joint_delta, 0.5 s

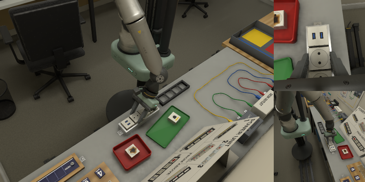R joints -31 37 40 125 -85 49 -44, 318 373 851, 49 1 -87, 1 -100 -1, 44. Torso joints 496. Camera 731 780 1690, -46 -47 -75, -76 65 6

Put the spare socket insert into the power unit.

R493516491498482500517488
